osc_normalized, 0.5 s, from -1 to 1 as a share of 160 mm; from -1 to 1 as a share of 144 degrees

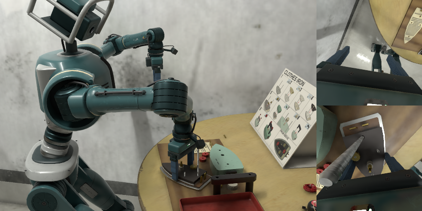R 380 -142 814, -1 0 -100, -69 -72 1, 84. L 341 297 1008, 0 1 -100, 0 -100 -1, 110. Base. Camera 203 -1235 1467, 9 93 -35, 99 -10 -4

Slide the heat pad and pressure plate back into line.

[0.010, 0.001, 0.000, 0.000, 0.000, -0.086, -0.35, 0.000, 0.000, 0.000, 0.000, 0.000, 0.000, -1.00, 0.000, 0.000, 0.000]
